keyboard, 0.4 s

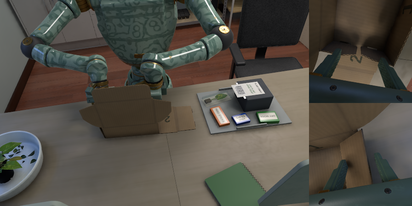R -261 696 621, 3 87 -49, -100 0 -6, 55. L -51 679 647, -2 100 0, -5 0 100, 75. Base. Camera 1510, -6 71 70, 100 8 0

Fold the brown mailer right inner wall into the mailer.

R> a3 f25 s8 k4 x47 L> a1 w1
